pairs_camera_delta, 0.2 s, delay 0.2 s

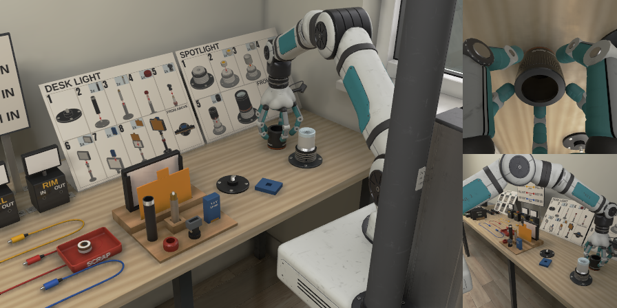R 141 -70 1594, 2 88 48, -33 46 -83, 71, tips 0 -44 146, 41 -14 146, 26 35 146, -26 35 146, -41 -13 147. Base. Camera 753, -2 -88 -48

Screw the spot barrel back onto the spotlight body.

position x=+0 y=+2 z=+1 grip=-2 thumb thumb_x=+0 thumb_y=+1 thumb_z=+0 index index_x=-1 index_y=+0 index_z=+0 middle middle_x=-1 middle_y=-1 middle_z=+0 ring ring_x=+1 ring_y=-1 ring_z=+0 little little_x=+2 little_y=+0 little_z=+0 | base forward=+0 left=+0 turn_left=+0.0
